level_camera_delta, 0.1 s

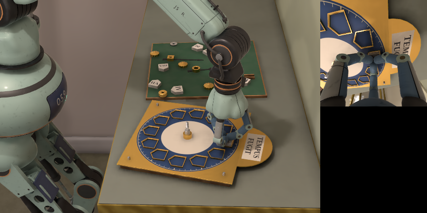R 116 755 923, 0 100 0, 54 0 -84, 4, tips 0 -11 131, 8 4 131, -8 5 131. Base. Camera 781, -3 57 82, 100 5 0

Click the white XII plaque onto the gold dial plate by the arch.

R500512500500500500504t500499502i502501501m498501501 B500500500
